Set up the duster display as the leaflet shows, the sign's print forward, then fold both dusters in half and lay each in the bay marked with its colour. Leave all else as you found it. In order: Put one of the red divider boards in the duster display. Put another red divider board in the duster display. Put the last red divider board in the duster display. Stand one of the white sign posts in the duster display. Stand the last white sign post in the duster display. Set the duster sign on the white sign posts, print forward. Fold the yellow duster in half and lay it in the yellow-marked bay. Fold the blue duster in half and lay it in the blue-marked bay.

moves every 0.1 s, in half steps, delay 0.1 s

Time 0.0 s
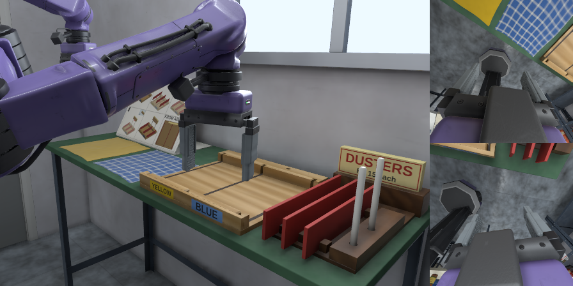C515 R503547384500600500591500459094e444518330 L403527507500600500591500459094e328446478

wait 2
R503500506499494497500
R510502519498488496500
R517506535498478492500
R523508552495468488500
R527510569495456485500e543492525
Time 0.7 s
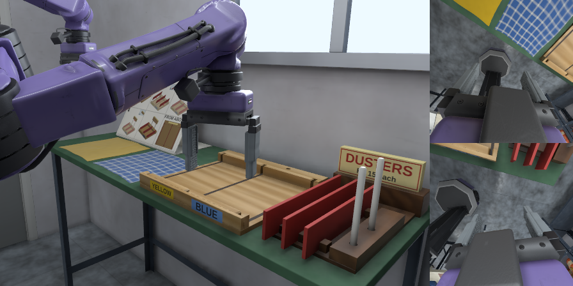C515 R504547386502600499593498464094e446518331 L403527507500600500591500459094e328446478

R531510587495446481500e553486533
R533512607494436478500e560482540
R532512629494426474500e565484547
R526514651495418469500e572482560
R518512672497408466500e572482567
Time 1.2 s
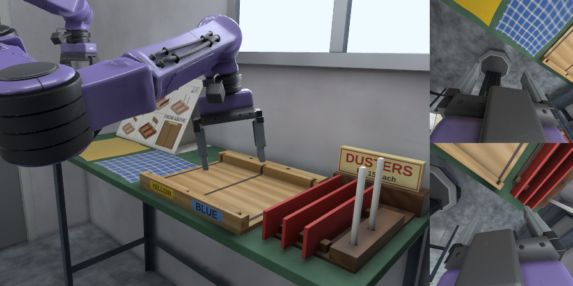C515 R511550408518598499598482510094e457515338 L403527507500600500591500459094e328446478

R507512691496400463500
R493508711498390460500
R475504726499382453500
R457500738501376447500
R436494742501370443500
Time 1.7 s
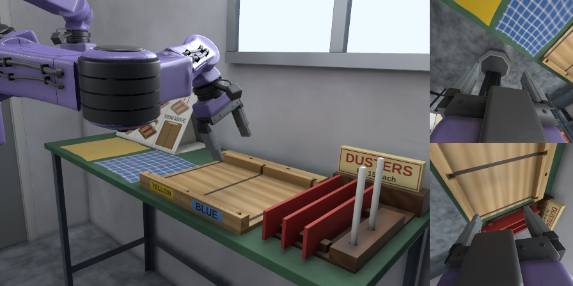C515 R511552451540590519555460573094e473510356 L403527507500600500591500459094e328446478

R414488741502366437500
R394480730503364430500e535440624 Le501500498
R378478714504362426500e521428619
R368474687504362421500e506416617
R360478657502364420500e493412607
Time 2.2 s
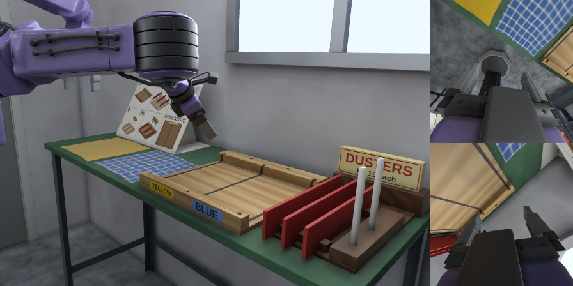C515 R492550500539569561452459578094e483498382 L403527507500600500591500459094e328446478

R358486626501364418500e480410602
R362496591499366418500e469408593
R372508558494368418500e457400582
R387518523491372421500e446400577
R413526491485378422500
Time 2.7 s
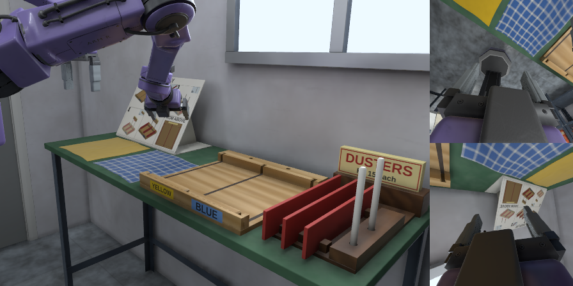C515 R463549522503557582400509497094e479478404 L403527507500600500591500459094e328446478

R442530464481384424500
R471530442475390428500
R500524424470398432500e412414544
R526512411467406437500e406418538
R546498404463416444500e406426531
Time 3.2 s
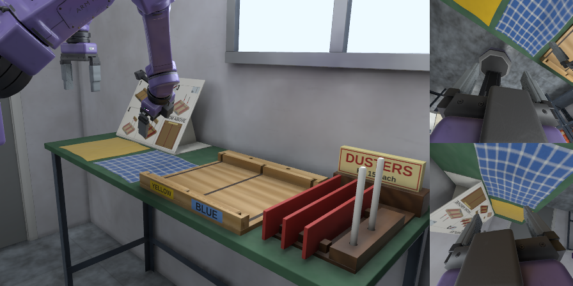C515 R454555513476576561452545425094e464459416 L403527507500600500591500459094e328446478

R562482402461426447500e409436526
R570470399460434454500e412444521
R573458401461444459500e415454515
R572450408463452465500e422462510
R565444415465460468500e430470508
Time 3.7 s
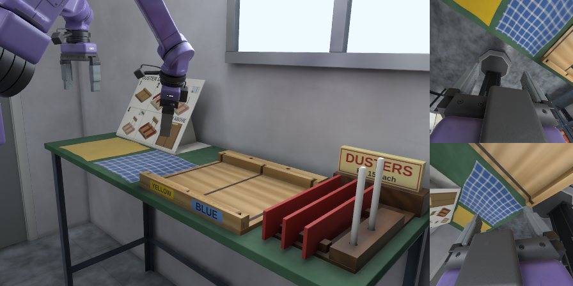C515 R467550492484595526511528405094e446445420 L403527507500600500591500459094e328446478

R557444425468468472500e439476506
R549448436473476479500e449480505
R537454448477482484500e459486504
R527464462484488488500e470490504
R516476477489492491500e480494502
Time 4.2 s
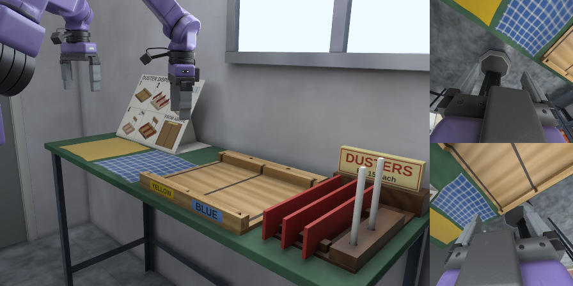C515 R478539478497600505533506406094e434440421 L403527507500600500591500459094e328446478

R509488489e489498503
hold
hold
hold
B500500497
B500500489
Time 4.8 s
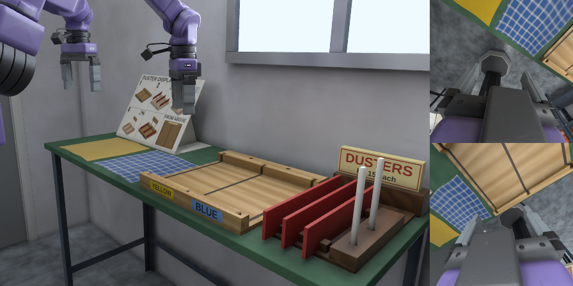C515 R480536475500600500536500407094e431439421 L403527507500600500591500459094e328446478

B500500475
R502500497 B500500461
B500500448
R503500495 L505500496 B500500438
B500500430
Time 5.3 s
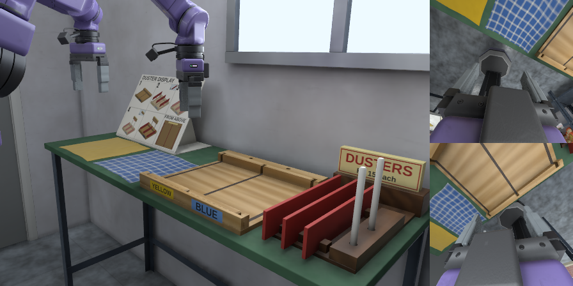C515 R487536461500600500527500404094e432439413 L413527501500600500586500450094e336446480

B500500426
R499500497 B500500423
B500500423
B500500425
B500500431
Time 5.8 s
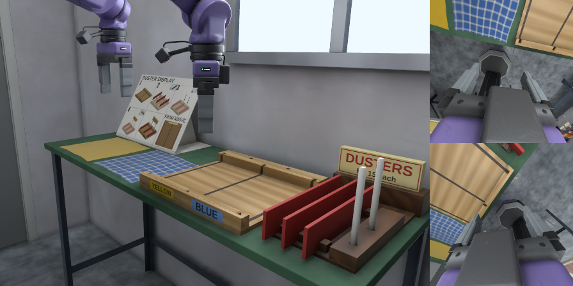C515 R497537422500600500500500400094e432439390 L437527479500600500570500428094e357446480

B500500439
R499498502 B500500450
B500500462
R500498504 L498500503 B500500475
B500500488
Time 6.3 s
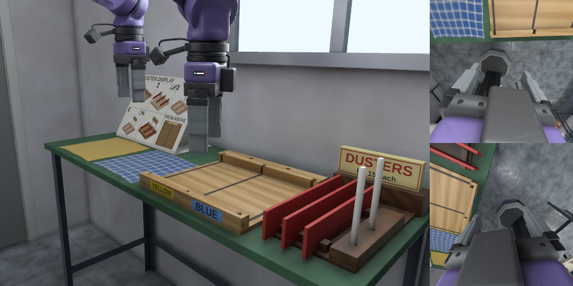C515 R498537390500600500479500402094e427439373 L451527459500600500553500415094e373446477

R499500506 L497500505 B506500498
R500500504 B517500501
B531500501
L509504505 B543500500
B553500500
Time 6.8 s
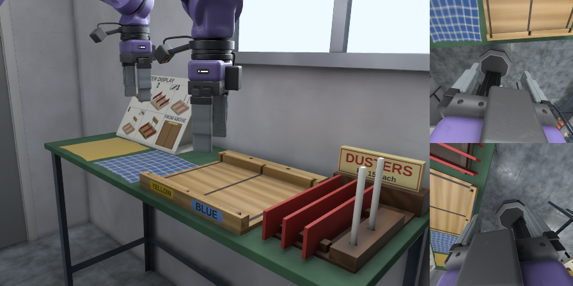C515 R502536391501600500477500403094e432439375 L456527460501600500552500414094e380446480

B560500500
B564500500
B565500500
B563500500
B558500500
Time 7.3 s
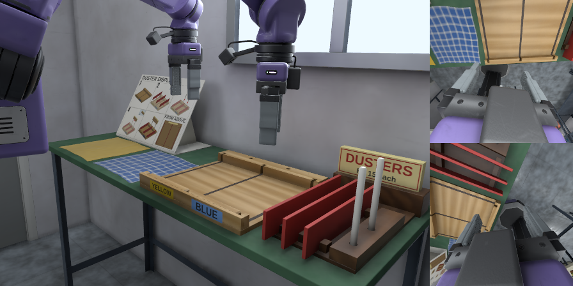C515 R530536407500600500477500403094e459439391 L484527477500600500552500414094e406446495

B550500499
B540500499
B528500500
B515500500
B504500504
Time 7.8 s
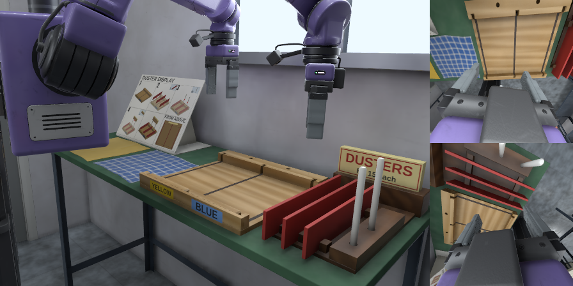C515 R551537420500600500477500403094e480439403 L505528490499600500552500414094e427446508

B500500513
B499500527
R500500504 L498500503 B500500541
R502502508 B500500553
R500500507 L500500507 B500500563
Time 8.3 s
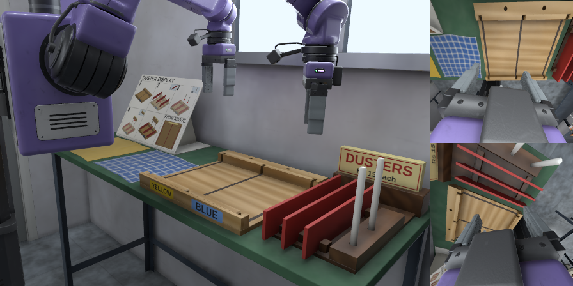C515 R552536430500600500484500401094e482439409 L501527496500600500557500418094e423446510

R498498503 L498500503 B500500570
R497496501500498500500 B500500575
R497498501 B500500578
L499500502 B500500579
B500500576
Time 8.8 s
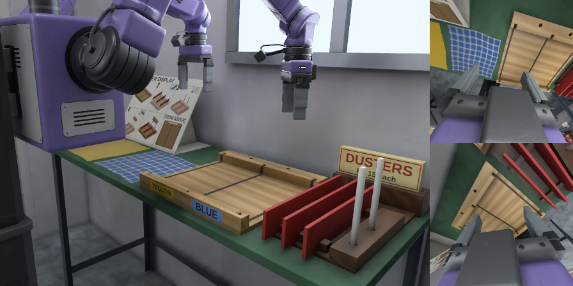C515 R548536469500600500510500401094e487439430 L483527520500600500576500435094e403446513

B500500571
B500500563
B500500554
B500500543
R502500497 L504500498 B500500530
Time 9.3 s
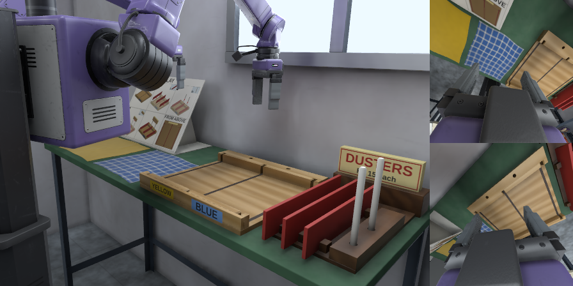C515 R536536504500600500534500406094e485439451 L459527538500600500590500456094e384446511

B500500516
R503500495500502500500 L505500496
hold
hold
hold
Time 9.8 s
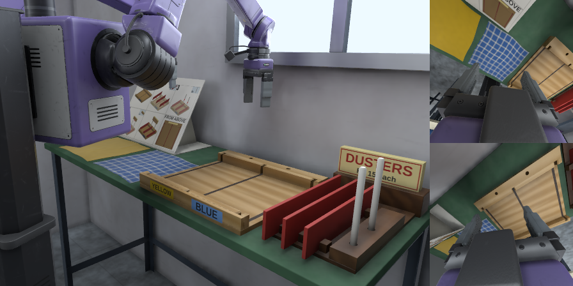C515 R532536511500600500539500408094e484439456 L453527541500600500592500461094e380446510

hold
R508502479500496500460 L478500515500490500500
R517506454500492500460 L456500528500482500500
R528510428500486500460 L431500548500470500500
R532512412500484500483 L414498557500464500500
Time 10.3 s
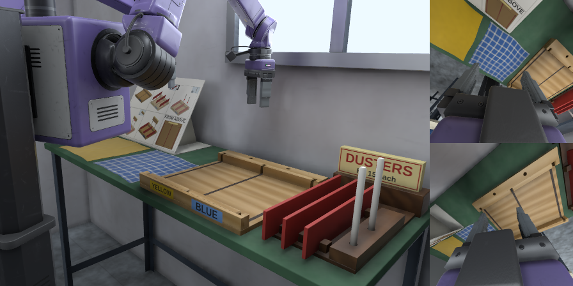C515 R533537508500600500541500409053e485439454 L451527543500600500594500465094e378445510

R537512401500482500500 L403498564500458500500
R539512398500480500500 L399498566500456500500
R539514398500480500500e514492448 L400500569500456500500e448490507
R539514398500480500500e502494469 L400500569500456500500e449492508
R539514398498480499500e490494490 L400502569501456503500e453496510
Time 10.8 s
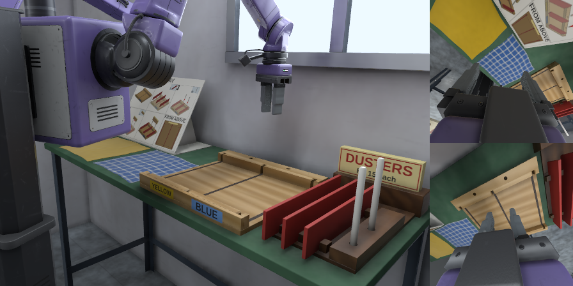C515 R541540488500600500552500415036e489436442 L432527556501600500600499494094e367442511

R540512399498480499500e486496504 L398500568501456503500e457496507
R539514398498482499500e491500511 L398500568502456501500
R540516399498482499500e499502513 L400500569500456500500
R539522400498484499500e508506514 L401500567500456500500
R537528404500484500500e520510514 L400500569500456500500
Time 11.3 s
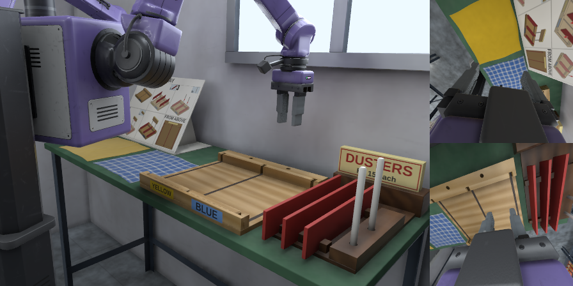C515 R549543466500600500564500423036e488436441 L410527570500600500596500526094e358441513

R537538408500488500500e530516515 L400500569500456500500
R534546413498490499500e540520519 L400500569502456501500
R533556420e548526521 L404500567501458503500
R528560428e552530521 L409500561501460503500
R521554443e547528511 L424500551499468502500
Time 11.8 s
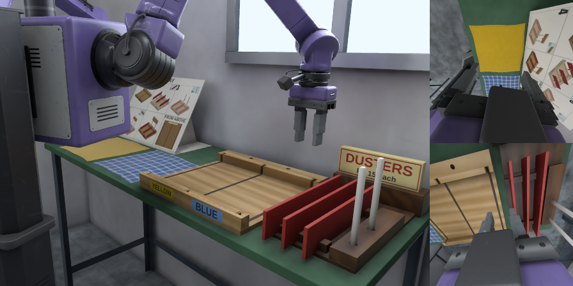C515 R557551447500600500570500429036e495439444 L389527585501600500583499556094e351443516

R517542459e537520500 L444500537500476500500
R510526475e524512495 L466500522500486500500
Re512506495 L482500511
L495498504502498501500
R501500498
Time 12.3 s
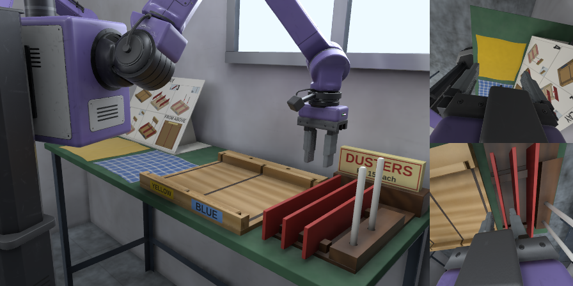C515 R560559439500600500571500429036e502443445 L378527592500600499572500569094e348445519

hold
hold
hold
R500524500
R500550500
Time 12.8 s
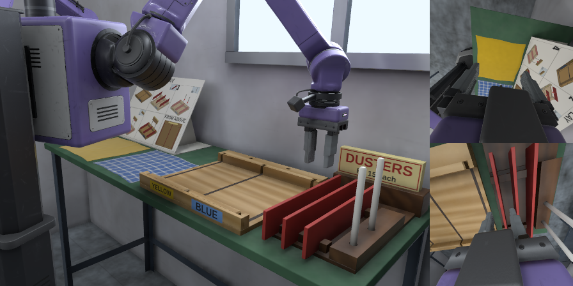C515 R560559438500600500571500429036e503443444 L378527593500600500572500569094e349445519

R500576500
R502584501
R501578498
R500562500
R498538499
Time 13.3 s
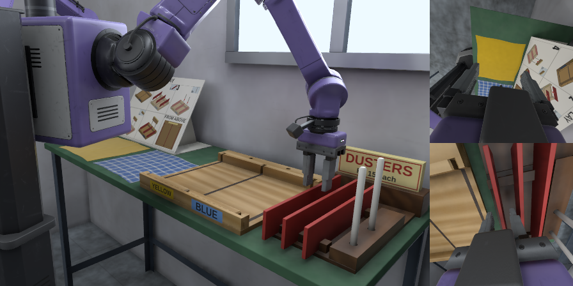C515 R560575438500600499571500429036e512450444 L378527593500600500572500569094e349445519

hold
R500504500
hold
hold
R500500500502500501464
hold
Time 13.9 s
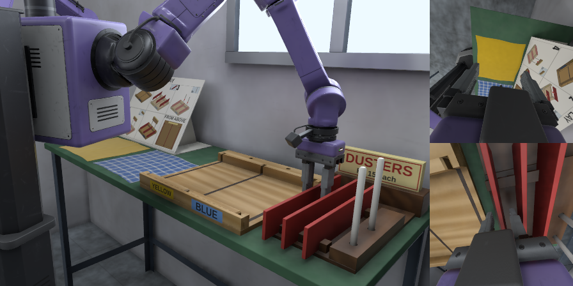C515 R560578438500600500571500429036e515453443 L378527593500600500572500569094e349445519

hold
hold
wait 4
R500470500
R496442502e460468514
R484416516e434452522
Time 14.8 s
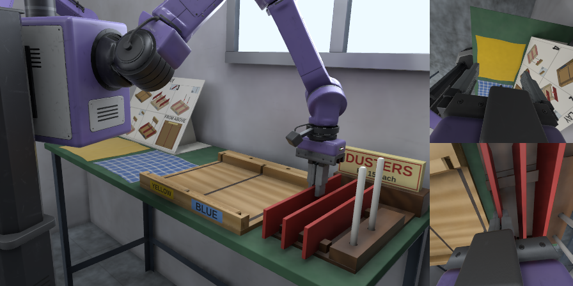C515 R560576438500600500571500429007e515452443 L378527593500600500572500569094e349445519

R463412536e420450530
R437436561497500501500e416456537 L497502501
R417468579e422468543
R407492589e427480546
R404502594e430486545
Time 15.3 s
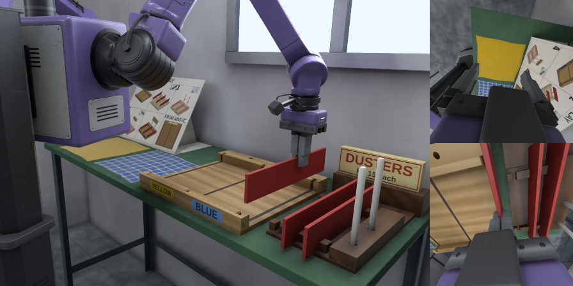C515 R552563447500600499571499429007e499443449 L378527593500600500572500569094e349445519

R401504595e429490542
R401504595e429492540
R401502595501498503500e428496537
R400502597
R402502598
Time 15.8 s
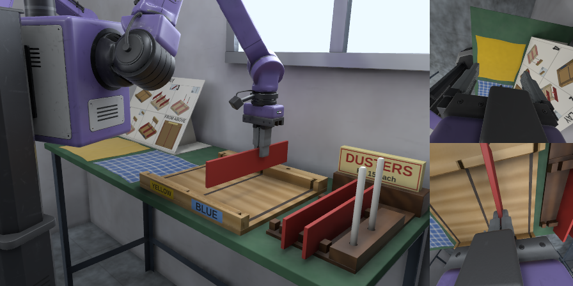C515 R529563469500600499571499429007e483440459 L378527593500600500572500569094e349445519

R400502597501500503500
R402502598
R400502597
R400504597e455506511
R400504597501500503500e475502504
